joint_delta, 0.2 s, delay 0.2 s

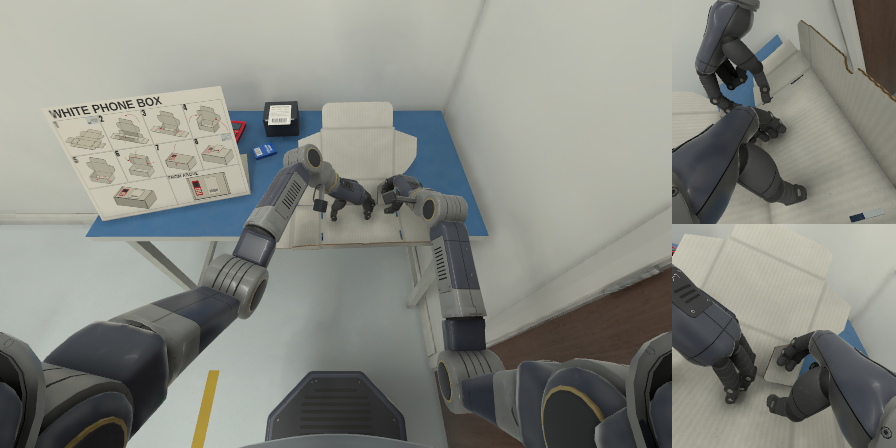R joints 9 18 -10 86 17 -51 5, 599 -145 852, 24 30 -92, 97 -5 24, 41, tips 15 18 125, 24 74 125, 6 75 125, -10 40 66, -21 40 60. L joints -11 48 -11 44 42 -75 -69, 570 -43 817, 1 0 -100, -12 99 -1, 78, tips 15 0 124, 21 -93 126, 4 -93 125, -13 -95 121, -28 -96 107. Torso joints 595. Base. Head 0 55. Camera 104 -1 1445, 57 0 -82, 0 -100 0

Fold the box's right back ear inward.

R524517504498544451452501t500500500i500502501m500500500r500500500l500500500 L500498499491498503496501t501500500i500500500m500499500r500500500 B500500500
